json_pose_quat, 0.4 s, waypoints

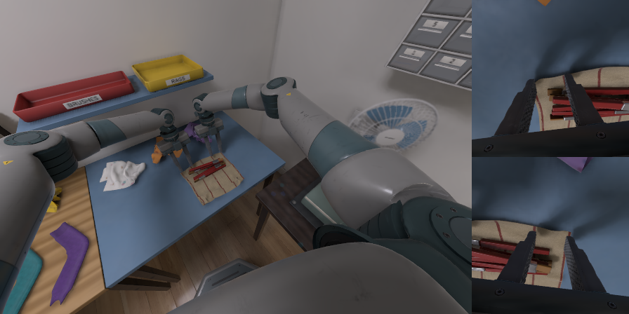R 693 -151 33, -22 -5 -97, 19 -98 1, 45. L 656 15 32, -22 -8 -97, 32 -95 0, 45. Base. Head -23 49. Camera 129 -30 649, 60 -25 -76, -38 -92 0
{"right": {"position": [0.693, -0.151, 0.033], "rotation": [0.014, 0.989, 0.096, -0.112], "gripper": 0.045}, "left": {"position": [0.656, 0.015, 0.032], "rotation": [0.020, 0.980, 0.163, -0.115], "gripper": 0.045}, "base": [0.000, 0.000, 0.000], "head": [-0.395, 0.858]}

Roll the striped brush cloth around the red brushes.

{"right": {"position": [0.690, -0.150, 0.017], "rotation": [0.020, 0.975, 0.080, -0.208]}, "left": {"position": [0.646, 0.017, 0.018], "rotation": [0.045, 0.958, 0.194, -0.206]}}
